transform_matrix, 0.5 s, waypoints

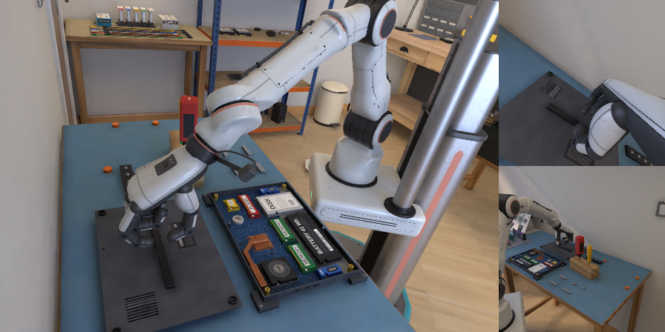R 524 531 843, -1 1 -100, 87 50 0, 11, tips 25 43 155, 25 90 157, 9 61 105, -14 58 94, -31 56 84. Base. Camera 361 1015 1345, 3 -85 -52, -99 -11 13
matrix: -0.498 0.867 -0.006 0.524 0.867 0.498 0.006 0.531 0.008 -0.002 -1.000 0.843; gripper: 0.011; thumb: 0.025 0.043 0.155; index: 0.025 0.090 0.157; middle: 0.009 0.061 0.105; ring: -0.014 0.058 0.094; little: -0.031 0.056 0.084
base: 0.000 0.000 0.000

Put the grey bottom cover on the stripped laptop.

matrix: -0.498 0.867 -0.006 0.525 0.867 0.498 0.005 0.530 0.008 -0.003 -1.000 0.814; gripper: 0.010; middle: 0.009 0.062 0.105; ring: -0.014 0.057 0.093; little: -0.030 0.056 0.084
